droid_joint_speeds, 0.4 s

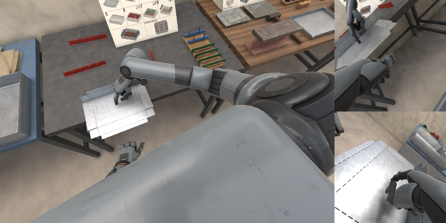R joints 33 31 -47 88 65 -64 -40, 532 -51 814, -2 -9 -100, 13 99 -9, 0, tips 35 77 94, 30 115 118, 6 40 65, -13 38 60. L joints -19 40 -66 122 -29 -59 60, 244 59 768, -8 3 -100, -95 30 9, 0, tips 67 -95 79, 27 -81 105, 6 -85 111, -16 -79 105. Torso joints 726. Base. Camera 98 -32 1459, 36 -21 -91, -50 -87 0

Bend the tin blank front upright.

[0.00, 0.00, 0.00, 0.00, 0.00, 0.00, 0.00, 1.00, 0.000, 0.000, 0.000, 0.000, -0.010, 0.004, 0.000, 0.000, 0.000, 0.000, 0.000, 0.000, 0.01, -0.01, 0.01, -0.01, 0.02, 0.00, -0.01, 1.00, 0.000, 0.000, 0.000, 0.000, 0.000, 0.000, 0.000, 0.000, 0.000, 0.000, 0.000, 0.000, 0.000, 0.000, 0.000, 0.002]
